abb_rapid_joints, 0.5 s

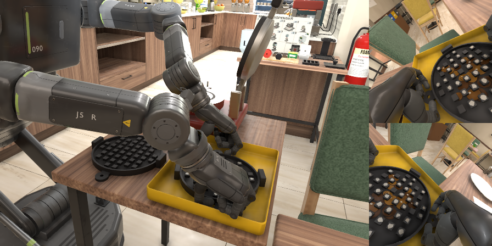R joints 88 31 -89 54 87 -44 6, 712 -208 755, -4 10 -99, 95 32 -1, 17, tips 17 25 106, 17 70 108, 6 44 74, -10 41 66, -21 39 60. L joints 99 2 -112 65 59 -63 98, 653 -22 753, 3 -10 -99, -95 -31 0, 17, tips 17 -25 106, 17 -69 108, 6 -44 74, -10 -40 66, -21 -39 60. Torso joints 185. Base. Camera 784 -612 1116, -33 85 -42, 92 38 5
T_ROB_R: MoveAbsJ [88.2,31.1,-89.0,54.5,87.3,-43.5,6.0], vmax, fine, tool0;
T_ROB_R: g_MoveTo 16.9;
T_ROB_R: Set_thumb [17.0,24.7,106.1];
T_ROB_R: Set_index [16.9,69.7,107.8];
T_ROB_R: Set_middle [6.2,43.6,74.0];
T_ROB_R: Set_ring [-9.9,40.6,66.2];
T_ROB_R: Set_little [-20.9,39.0,59.5];
T_ROB_L: MoveAbsJ [99.2,2.5,-112.5,65.2,59.4,-62.8,98.2], vmax, fine, tool0;
T_ROB_L: g_MoveTo 16.7;
T_ROB_L: Set_thumb [16.9,-24.5,106.2];
T_ROB_L: Set_index [17.0,-68.8,107.8];
T_ROB_L: Set_middle [6.4,-43.6,74.3];
T_ROB_L: Set_ring [-9.7,-39.9,65.9];
T_ROB_L: Set_little [-21.5,-38.5,59.6];
Set_torso [184.9];
Set_base [0.0,0.0,0.0];

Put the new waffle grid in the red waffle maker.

T_ROB_R: MoveAbsJ [94.1,39.1,-93.5,71.1,81.6,-45.2,21.2], vmax, fine, tool0;
T_ROB_R: g_MoveTo 23.3;
T_ROB_R: Set_thumb [16.2,20.9,106.1];
T_ROB_R: Set_index [16.0,73.5,107.1];
T_ROB_R: Set_middle [6.2,43.7,74.1];
T_ROB_R: Set_ring [-9.9,40.5,65.4];
T_ROB_R: Set_little [-20.7,38.9,59.5];
T_ROB_L: MoveAbsJ [105.0,5.4,-112.0,74.0,62.0,-65.7,99.4], vmax, fine, tool0;
T_ROB_L: g_MoveTo 22.7;
T_ROB_L: Set_thumb [16.1,-20.6,106.2];
T_ROB_L: Set_index [16.2,-73.6,107.7];
T_ROB_L: Set_middle [6.4,-43.7,73.7];
T_ROB_L: Set_ring [-9.7,-39.8,65.9];
T_ROB_L: Set_little [-21.2,-38.5,59.1];
Set_base [0.0,-0.1,0.0];
